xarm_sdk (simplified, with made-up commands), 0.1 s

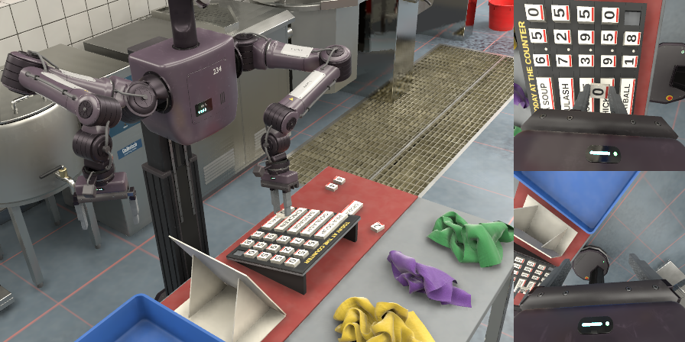R 289 -502 318, 0 0 -100, -68 -73 0, 110. L 404 -9 112, 23 -19 -95, -97 2 -24, 33. Base. Camera 1336 -1087 1145, -58 61 -53, 75 66 -6
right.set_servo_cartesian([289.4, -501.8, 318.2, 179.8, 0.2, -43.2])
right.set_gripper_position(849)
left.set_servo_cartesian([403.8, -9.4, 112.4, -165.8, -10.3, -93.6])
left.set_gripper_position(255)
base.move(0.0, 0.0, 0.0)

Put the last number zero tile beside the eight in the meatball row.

right.set_servo_cartesian([289.4, -501.8, 318.0, 179.9, 0.2, -43.2])
left.set_servo_cartesian([379.9, -66.5, 105.1, -164.2, -10.9, -92.3])
left.set_gripper_position(186)
